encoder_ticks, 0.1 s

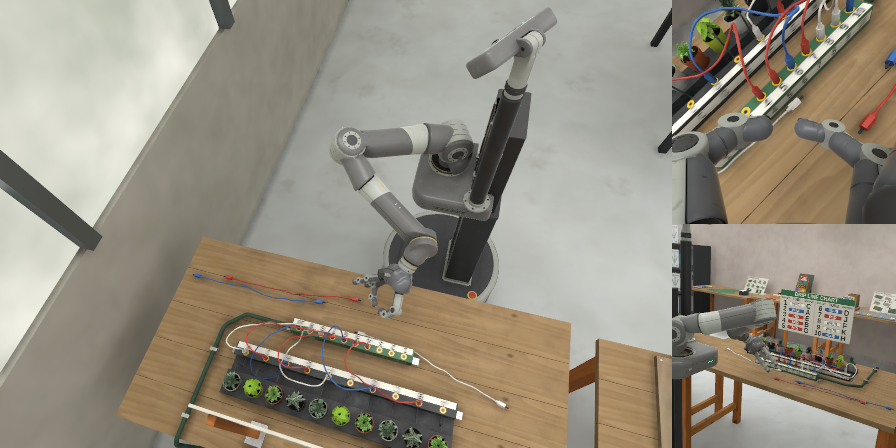R joints -25 71 70 132 63 -90 75, 189 576 121, 38 70 -60, 68 -65 -34, 21, tips 0 -23 158, 30 124 157, 0 21 160, -30 124 157. Torso joints 787. Base. Camera 54 1044 1547, 22 -45 -86, -95 -29 -9
1762,2852,2844,3554,2760,1027,2904,21,0,-23,158,30,124,157,0,21,160,-30,124,157,787,0,0,2048

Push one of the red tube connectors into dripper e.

1869,2835,2919,3537,2880,1184,2762,20,0,-23,158,30,125,157,0,20,160,-30,125,157,786,0,0,2048
